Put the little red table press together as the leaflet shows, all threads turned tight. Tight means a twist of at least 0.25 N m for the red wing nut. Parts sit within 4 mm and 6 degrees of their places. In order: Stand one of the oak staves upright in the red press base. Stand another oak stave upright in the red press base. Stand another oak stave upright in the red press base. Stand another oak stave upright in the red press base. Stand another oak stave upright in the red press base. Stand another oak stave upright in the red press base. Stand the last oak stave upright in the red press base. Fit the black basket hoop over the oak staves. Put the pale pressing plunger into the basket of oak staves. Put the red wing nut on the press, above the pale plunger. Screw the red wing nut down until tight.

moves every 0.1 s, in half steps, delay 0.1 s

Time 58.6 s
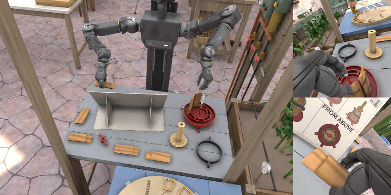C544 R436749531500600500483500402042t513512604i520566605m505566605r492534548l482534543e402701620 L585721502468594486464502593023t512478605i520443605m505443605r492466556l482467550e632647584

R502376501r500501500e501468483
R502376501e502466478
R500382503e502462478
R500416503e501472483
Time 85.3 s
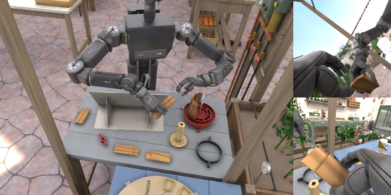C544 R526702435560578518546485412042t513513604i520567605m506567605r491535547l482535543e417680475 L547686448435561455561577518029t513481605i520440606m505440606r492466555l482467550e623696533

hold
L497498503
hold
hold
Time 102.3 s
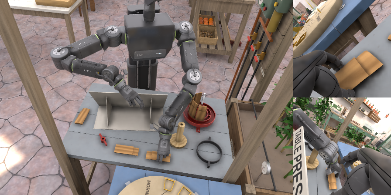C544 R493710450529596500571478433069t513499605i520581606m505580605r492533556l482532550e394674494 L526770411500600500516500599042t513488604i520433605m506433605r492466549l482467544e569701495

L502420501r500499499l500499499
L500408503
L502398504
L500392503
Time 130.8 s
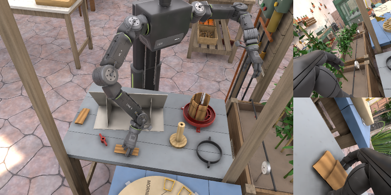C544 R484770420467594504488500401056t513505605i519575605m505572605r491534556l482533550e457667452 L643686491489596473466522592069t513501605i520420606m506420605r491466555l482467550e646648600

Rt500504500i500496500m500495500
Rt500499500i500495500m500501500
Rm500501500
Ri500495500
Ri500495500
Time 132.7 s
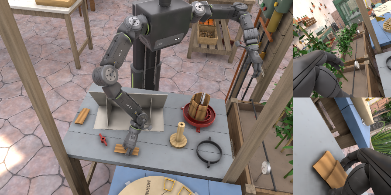C544 R484770420467594504488500401045t513509604i520565605m506567605r492533550l482533545e457667452 L643686491489596473466522592069t513501605i520420606m506420605r491466555l482467550e646648600

R502460504m499490497r500501498l500501499 L440490485489510507500t500489500i500510500m500511500
R511434506503496497500 L405484474481516510500t500489500i500511500m500512500
R520418511508490494500 L386482469479520514500t500489500i500511500m500512500
R538412520515482491500e462444502 L380480467477522512500t500490500i500511500m500511500
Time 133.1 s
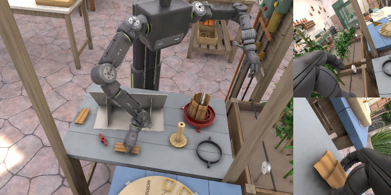C544 R485765421468595504488500401045t513509604i520565605m505567605r492534548l482534544e454664452 L636685489485594469470525592051t513493605i520429606m506429605r491466555l482467550e646649599

R555410527520474488500e467442502 L380480467479522514500t500492500i500505500m500505500
R569408533524468486500 L380480467477522515500t500498500i500505500m500504500
R577408535528464484500 L380482467477522515500i500502500m500501500
R581408537531464484500t500521497m500490498r500501499l500501499 L380482467476522514500t500496499i499505499m500504499
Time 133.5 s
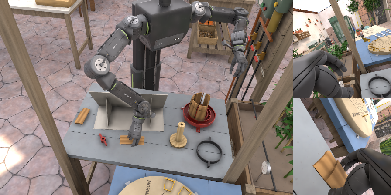C544 R493750425472596510501510401045t513509604i520565605m505567605r492534548l482534543e448655453 L616682482474588460479535591033t513483605i520438606m506439605r491466555l482467550e647654592

R582406539530464483500 L380482467477522512500t500498500i500501500m500501500
R582406539530464483500 L380482467477522512500t500498500
R582406539530462483500 L380482467476522514500m500499500
R582408539532462482500e512462489 L380482467477520515500e475570420
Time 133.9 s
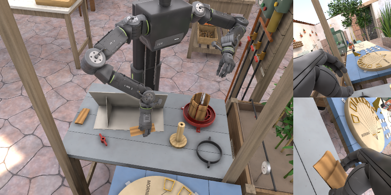C544 R506735431478595521523526406045t512509604i520565605m505567605r492535547l482535543e445649453 L596679476462580453487546588029t513482605i520440606m506441605r491466555l482467550e647664582

R583408537531462481500 L381482465477520515500
R585408538531464481500 L381482465479520514500
R585408538530464483500 L381482465476522514500
R584406540530464483500 L402484474480518512500
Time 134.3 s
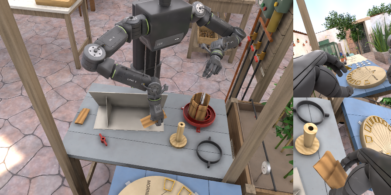C544 R520720438481593533546537419045t512509604i520565605m505567605r492535547l482535542e447643452 L575675469450570449493556583029t513482605i520440606m506440605r491466555l482467550e642676568

R585406538530462483500 L439490486
R586406540531462481500 L474494497
R586406540532462482500e555474477
R588406541532464482500e566476476
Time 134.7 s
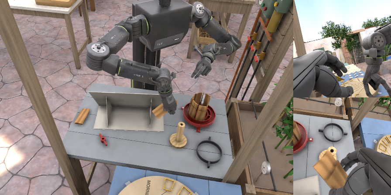C544 R534705444481588544565544438044t512509604i520565605m505567605r492535547l482535542e453639449 L562673465443563447497563578029t513482605i520440606m506440605r491466555l482467550e636684559

R586408540530464483500
R570424534525470485500
R544452523
hold
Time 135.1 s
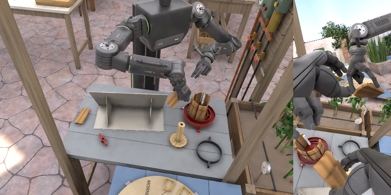C544 R548690451479581554580547461044t512509604i520565605m505567605r492535547l482535542e463635445 L563673465443563447497563578029t513482605i520440606m506440605r491466555l482467550e636684559

hold
hold
hold
hold
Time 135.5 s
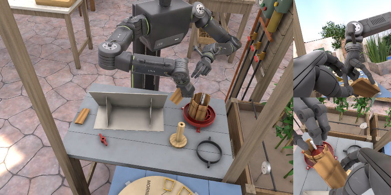C544 R550687452479580556582546465044t512509604i520565605m505567605r492535547l482535542e465635445 L562673465443563447497563578029t513482605i520440606m506440605r491466555l482467550e636684559

hold
L502500501
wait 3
L486508491503502500500
L474516481506502499500
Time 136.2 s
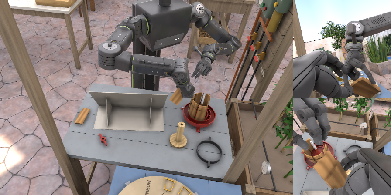C544 R550687452479580556582546465044t512509604i520565605m505567605r492535547l482535542e465635445 L563673465443563447497563578029t513482605i520440606m506440605r491466555l482467550e636684559

L465524474507502498500
L467526473506502499500
Rt503521497r499501500 L471526476
L474526481503500500500
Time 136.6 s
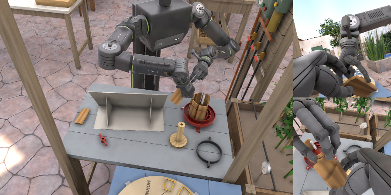C544 R550687452479580556582546465044t512509604i520565605m505567605r492535547l482535542e465635445 L558677460442565450498560580029t513482605i520440606m506440605r491466555l482467550e633686554

L480516489
hold
hold
L500500503t500497500i500504500m500502501
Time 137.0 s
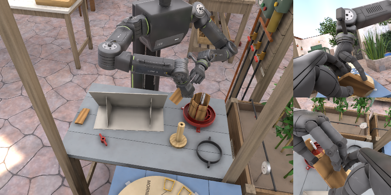C544 R550687452479580556582546465044t513509604i520565605m505567605r491536547l482535542e465635445 L555680458442565451498559581029t513482605i520440606m506440605r491466555l482467550e629689551

Lt500495500i500506500m500504501
Lt500495500i500506500m500505500
Rt500521497 Lt500495500i500507500m500506500
Lt500496500i500507500m500506500
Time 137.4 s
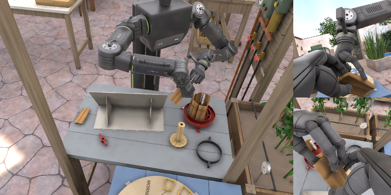C544 R550687452479580556582546465044t513509604i520565605m505567605r491536547l482535542e465635445 L555680458442565451498559581021t513478605i520445606m506444606r491466555l482467550e629689551

Lt500495500i500507500m500506500
Lt500495500i500507500m500506500
Lt500495500i500507500m500506500
Lm500506500
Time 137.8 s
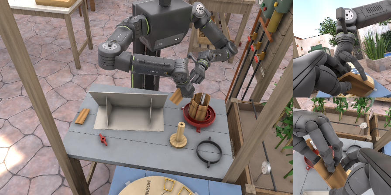C544 R550687452479580556582546465044t512509604i520565605m505567605r491536547l482535542e465635445 L555680458442565451498559581007t513472605i521454606m506452606r491466555l482467550e629689551

Lm500502499
Lt500490497i498506498m499503498r500500499l501500499
Lt501482493i497507497m499505496r500500497l501500498
Lt502478491i497509496m499506496
